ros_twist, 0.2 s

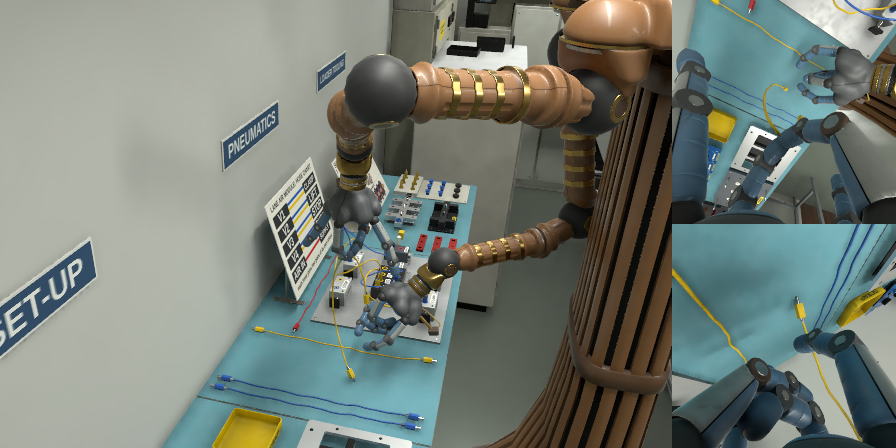R 503 136 87, 62 42 -67, 55 38 74, 0, tips 0 29 136, 30 0 179, 0 -24 91, -30 0 179. L 537 190 351, 0 0 -100, -29 -96 0, 0, tips 0 7 164, 124 0 174, 0 -7 163, -116 0 177. Base. Camera 252 1447 1071, 22 -87 -44, -97 -26 2

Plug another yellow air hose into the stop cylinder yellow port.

right_twist: {linear: {x: 0.000, y: 0.000, z: 0.000}, angular: {x: 0.00, y: 0.00, z: 0.00}}
right_gripper: {position: 0.000}
right_thumb: {thumb_x: 0.000, thumb_y: 0.000, thumb_z: 0.000}
right_index: {index_x: 0.000, index_y: 0.000, index_z: 0.000}
right_middle: {middle_x: 0.000, middle_y: 0.000, middle_z: 0.000}
right_ring: {ring_x: 0.000, ring_y: 0.000, ring_z: 0.000}
left_twist: {linear: {x: 0.000, y: 0.000, z: 0.000}, angular: {x: 0.00, y: 0.00, z: 0.00}}
left_gripper: {position: 0.000}
left_thumb: {thumb_x: 0.000, thumb_y: 0.000, thumb_z: 0.000}
left_index: {index_x: 0.000, index_y: 0.000, index_z: 0.000}
left_middle: {middle_x: 0.000, middle_y: 0.000, middle_z: 0.000}
left_ring: {ring_x: 0.000, ring_y: 0.000, ring_z: 0.000}
cmd_vel: {linear: {x: 0.000, y: 0.000}, angular: {z: 0.00}}
